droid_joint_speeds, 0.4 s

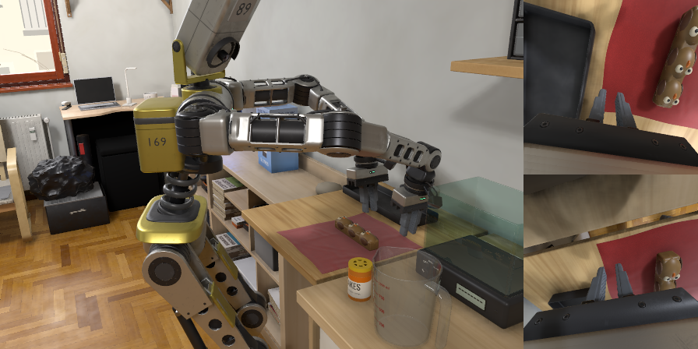R joints 91 16 -117 56 -62 67 -80, 556 -109 37, -7 16 -98, -92 -39 0, 18. L joints 91 20 -111 83 -85 59 -6, 493 43 38, 6 -16 -98, -92 -38 0, 18. Torso joints 390. Base. Camera 175 -1191 568, 1 95 -32, 100 -2 -4

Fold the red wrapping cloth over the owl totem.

[-0.02, -0.01, 0.00, 0.00, -0.01, -0.02, 0.01, 0.84, -0.02, 0.00, 0.00, -0.03, 0.00, -0.01, -0.03, 0.84, 0.000, 0.000, 0.000, 0.000]
